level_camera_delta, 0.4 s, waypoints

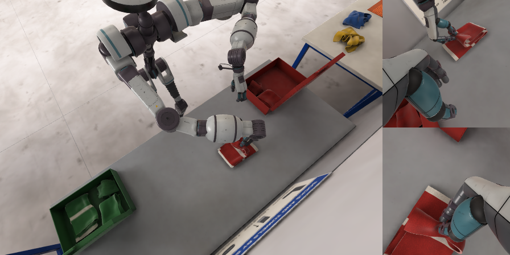R 256 1097 395, -38 89 -27, 72 46 52, 0, tips 22 39 154, 29 60 154, 7 60 153. L 221 998 697, -3 99 10, -41 -11 91, 55, tips 21 -20 153, 30 -96 154, 6 -96 154. Base. Camera 1988, -6 90 42, 100 7 0

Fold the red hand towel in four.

R511519508498500503499t504535487i499480491m500493496 L500500500500500500501t500500500 B500500500
